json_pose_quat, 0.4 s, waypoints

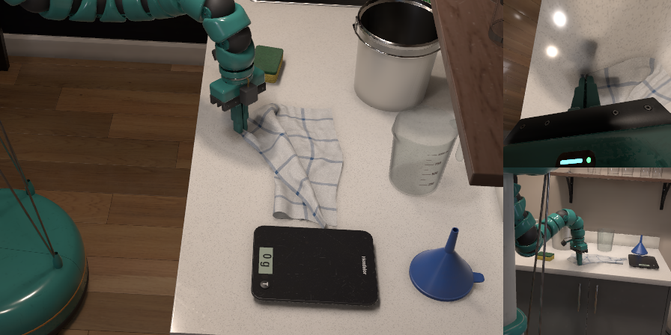R 351 -684 924, 0 -13 -99, 100 -4 0, 2. Camera -555 -1633 2078, 51 51 -70, 73 -68 4
{"arm": {"position": [0.351, -0.684, 0.924], "rotation": [0.044, 0.718, 0.693, -0.045], "gripper": 0.002}}

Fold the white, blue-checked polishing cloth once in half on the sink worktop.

{"arm": {"position": [0.354, -0.688, 0.945], "rotation": [0.090, 0.731, 0.675, -0.044]}}
